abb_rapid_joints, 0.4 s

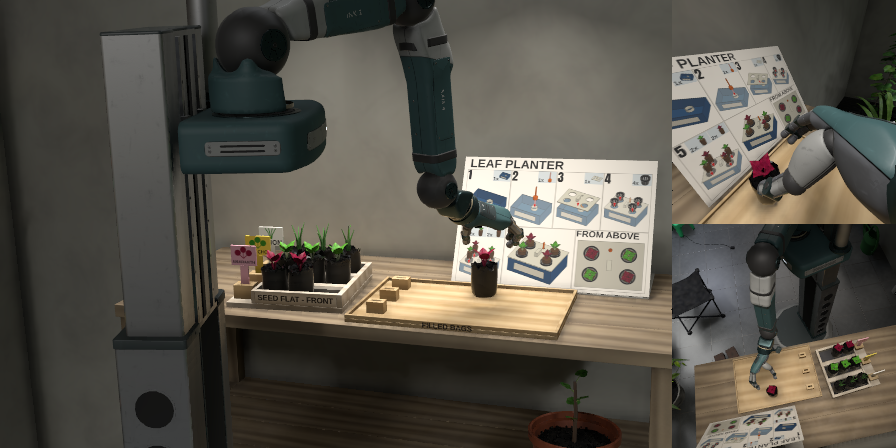R joints -47 73 101 -50 58, 435 462 140, -6 69 -72, 100 8 0, 72, tips 15 3 124, 21 90 125, 4 90 125. Torso joints 865. Base. Camera 363 -1516 634, -12 97 -22, 99 11 -4
MoveAbsJ [-47.4,73.3,101.3,-49.6,58.0], vmax, fine, tool0;
g_MoveTo 71.7;
Set_thumb [15.0,3.2,124.2];
Set_index [21.3,90.3,125.4];
Set_middle [3.8,89.7,125.2];
Set_torso [864.6];
Set_base [0.0,0.0,0.0];

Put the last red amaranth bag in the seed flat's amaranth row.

MoveAbsJ [-49.1,82.6,90.6,-48.0,58.2], vmax, fine, tool0;
g_MoveTo 54.5;
Set_thumb [15.1,12.7,124.2];
Set_index [21.2,81.2,125.4];
Set_middle [3.8,80.7,125.2];
